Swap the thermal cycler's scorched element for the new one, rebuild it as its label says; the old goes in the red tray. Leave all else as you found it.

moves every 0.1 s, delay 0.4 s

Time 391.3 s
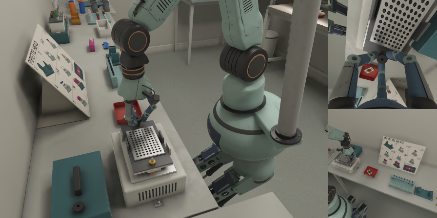C535 R482613397500600500400500503020t500482646i516509646m484507647e540498434

R498500499500556501500t500513494i489494495
R498500499500556501500
R498500499499555501500
R498500499499556501500
R498500499500556500500t499512494i489492493
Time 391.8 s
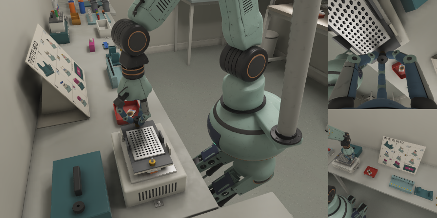C535 R482614397500600500444500583020t500482646i516509646m483507647e540498434

R498500500500553500500
R498500500500538501500
R499500500500520501500
R499500500500508500500
R498500500500502500500t499511495i487492493m515490491
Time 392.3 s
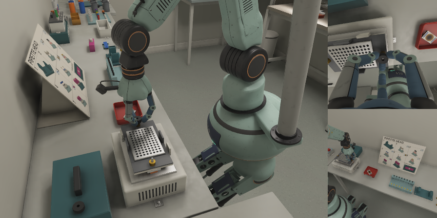C535 R482614397500600500551500586020t500484646i517510646m484509647e540498434

hold
hold
Rt500506497i493496497m508495496
R499500500500497500500t500500499i500499500m500500501
R499500500500487500500t500498500i502501500m498501500
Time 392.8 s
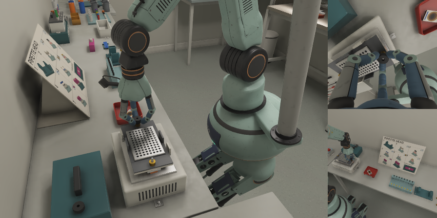C535 R482614397500600500566500575020t500484646i517510646m485509647e540498434

R499500500500475500500t500496500i504502500m497502500
R499500500500461500500t500493500i505503499m495503499
R500500500500450500500t500493501i503502500m495503499
R500500500500445500500
R500500500500444500500m499501500
R500500501500445500500
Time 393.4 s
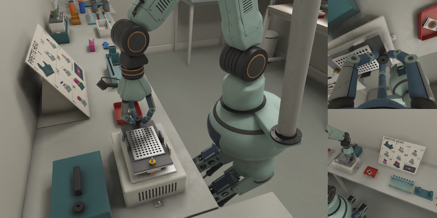C535 R481614397500600500551500586026t500481646i519511646m481511647e540498434

R500500501500445500500
R500500500501445500500
R500500500501444500500
R500501500500445500500
R500500500500445499500
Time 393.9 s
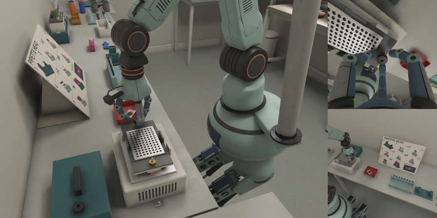C535 R481614397500600500446500584036t500475646i522513646m477513646e540498434

R500500500501445499500
R500500500501445500500
R500500500500444500500
R500500500500445500500
R500500500500444500500
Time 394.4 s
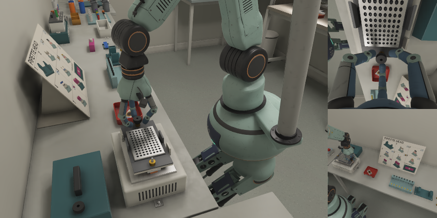C535 R481614397500600500400500506036t500475646i522513646m477513646e540498434

R500500500501445500500
R500500500501445500500
R500500500501444500500
R500500500500444500500
R500500500500444499500
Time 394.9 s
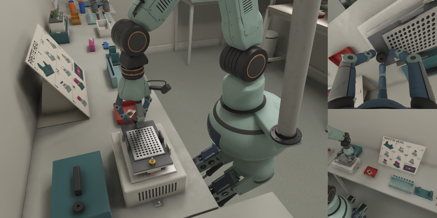C535 R481614397500600500454500411036t500475646i522513646m477513646e540498434

R500500500501445500500
R500500500501445500500
R501500500500445500500
R500500500500444500500
R500500500501444500500
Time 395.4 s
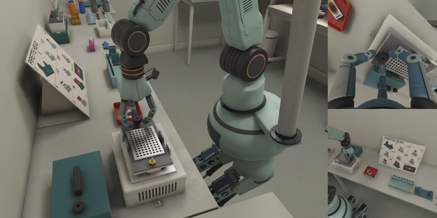C535 R481614397500600500554500416036t500475646i522513646m477513646e540498434

R500500500501448500500
R500500500500460500500
R500500500500476500500
R500500500500489500500
hold
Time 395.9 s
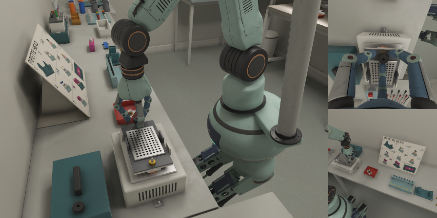C535 R481614397500600500600500494036t500475646i522513646m477513646e540498434

hold
R501501500t500505500i496497500m505497500
R502501501500501500500i492495500m509495500
Rt500505500i496498500m504497500
R501500500500501500500t500505500i496498500m504497500
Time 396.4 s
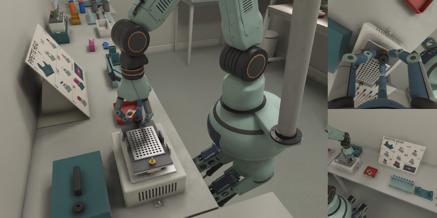C535 R481614397500600500594500535036t500475646i522513646m477513646e540498434

R500500500500502500500t500503500i499500500m501499500
R500500500500502500500t500503498i493496497m506496497
R500501500500505500500t500507496i488493494m512493494
R500501500500511500500m511494494
R500500500500520500500i489495495
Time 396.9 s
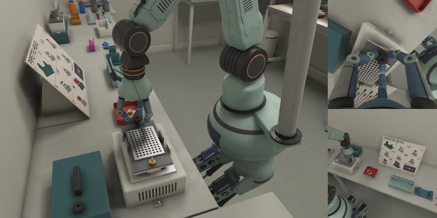C535 R482614397500600500594500533023t500481647i518510647m483510647e541498435

R500500500500529500500m509494495
R500500500500541500500
R500500500499551500500
R500500500499555500500t500507497
R500500500500555500500t500508496i487495493m511493494
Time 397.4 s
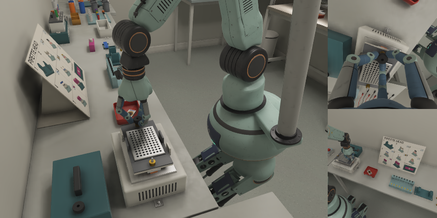C535 R482614397500600500599500511021t500482646i517508646m485509646e540498434

R500500500500556500500t500509496i485494493m512492493
R500500500500555500500t500510496m513491493
R500500500500556500500i485494493m513492493
R500500500500556500500
R500500500499555501500
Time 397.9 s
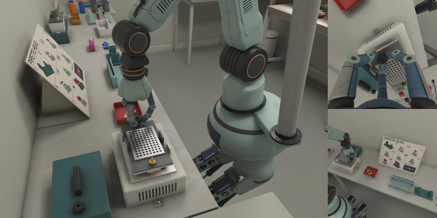C535 R482614397500600500557500418020t500482646i516508646m485509646e540498434

R500500500499555501500
R500500500499555500500
R500500499500556500500
R500500499500556500500
R500500500499556500500
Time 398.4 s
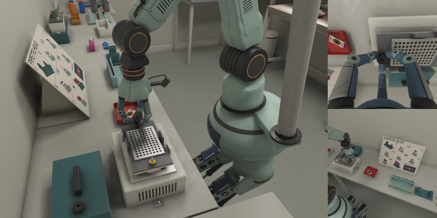C535 R482614397499600500457500410020t500482646i516509646m485509646e540498434

R500500500499556500500
R500500499500556500500
R500500499500555500500
R500500499499556501500
R500500500499555501500
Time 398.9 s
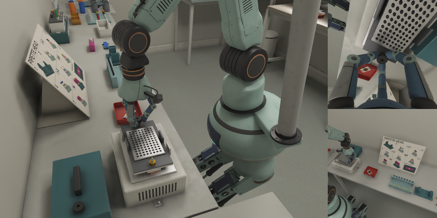C535 R482614397500600500400500492020t500482646i516509646m484508646e540498434

R500500500500555500500
R500500499500556500500
R500500499500556500500
R500500500499556501500
R500500500499556501500
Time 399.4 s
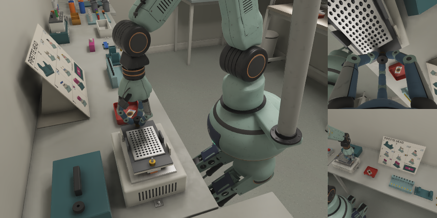C535 R482614397500600500443500582020t500482646i515509646m484509646e540498434

R500500499500554500500
R500500499500551500500
R500500500500532500500i486492492m514491492
hold
Rt500507497i488494494m512492494
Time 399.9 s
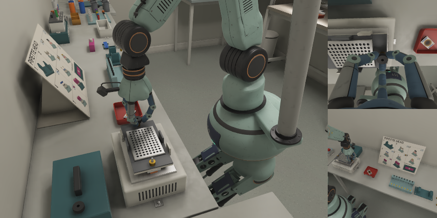C535 R482614397500600500542500591020t500482646i516509646m484509646e540498434

Rt500505497i490495495m509494495
Rt500504498i492496497m507495497
Rt500502499i497499499m503498499
R500500499500497500500t500499500i501501500m499501500
R500500499500488500500t500497500i502502500m497502500
R500500500500476500500t500495500i504502500m496502500
R500500500500462500500t500495501i505502500m494503500
